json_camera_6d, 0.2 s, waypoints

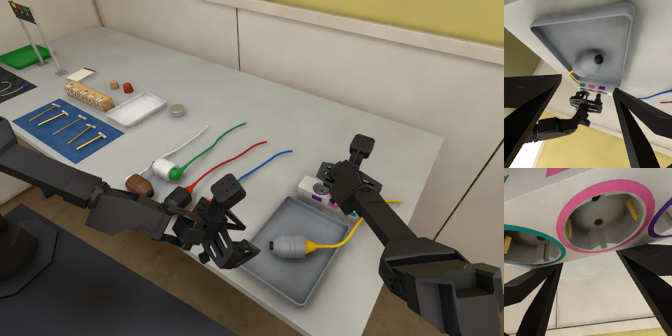R 266 54 835, 37 21 90, -83 -36 42, 66. L -6 142 631, 69 28 66, -45 -55 70, 66. Camera 1480, -2 -72 -70
{"right": {"position": [0.266, 0.054, 0.835], "rotation": [-0.416, 0.908, -0.038, -0.830, -0.363, 0.424], "gripper": 0.066}, "left": {"position": [-0.006, 0.142, 0.631], "rotation": [-0.560, 0.788, 0.255, -0.452, -0.549, 0.703], "gripper": 0.066}}

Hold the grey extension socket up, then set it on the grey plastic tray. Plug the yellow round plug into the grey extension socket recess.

{"right": {"position": [0.266, 0.054, 0.834], "rotation": [-0.417, 0.908, -0.039, -0.829, -0.363, 0.425], "gripper": 0.066}, "left": {"position": [-0.006, 0.142, 0.631], "rotation": [-0.560, 0.788, 0.256, -0.451, -0.549, 0.704], "gripper": 0.065}}
